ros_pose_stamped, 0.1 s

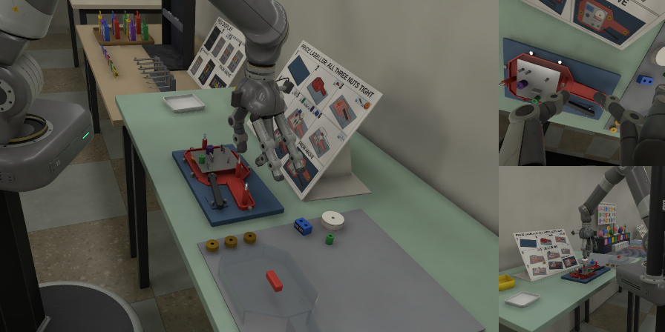R 550 104 973, -1 0 -100, 71 -70 -1, 42, tips 0 -34 176, 30 125 157, 0 32 178, -30 125 157. Base. Camera 608 -770 1450, -6 86 -51, 99 12 9
pose: {position: {x: 0.5501, y: 0.1036, z: 0.9735}, orientation: {x: -0.923, y: -0.384, z: 0.003, w: 0.002}}
gripper: {position: 0.0421}
thumb: {thumb_x: 0.0000, thumb_y: -0.0337, thumb_z: 0.1757}
index: {index_x: 0.0303, index_y: 0.1247, index_z: 0.1570}
middle: {middle_x: 0.0000, middle_y: 0.0316, middle_z: 0.1783}
ring: {ring_x: -0.0303, ring_y: 0.1247, ring_z: 0.1568}
base: {forward: 0.0000, left: 0.0000, turn_left: 0.000}

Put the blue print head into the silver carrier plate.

pose: {position: {x: 0.5785, y: 0.0786, z: 0.9730}, orientation: {x: -0.943, y: -0.334, z: 0.001, w: -0.002}}
gripper: {position: 0.0423}
thumb: {thumb_x: 0.0000, thumb_y: -0.0339, thumb_z: 0.1756}
index: {index_x: 0.0303, index_y: 0.1243, index_z: 0.1572}
middle: {middle_x: 0.0000, middle_y: 0.0315, middle_z: 0.1782}
ring: {ring_x: -0.0303, ring_y: 0.1247, ring_z: 0.1567}
